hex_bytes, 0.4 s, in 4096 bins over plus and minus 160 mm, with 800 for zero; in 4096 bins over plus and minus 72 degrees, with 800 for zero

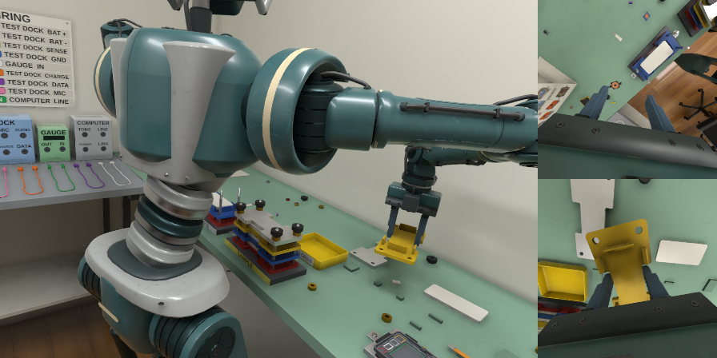R 362 334 748, 0 100 1, 86 0 -51, 52. L -138 140 1112, 0 100 1, -39 1 -92, 65. Base. Camera 1269, 3 29 96, 99 -11 0

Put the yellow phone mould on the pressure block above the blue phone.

7804AA85E7FA8054899EC80080080080080080069C800800800
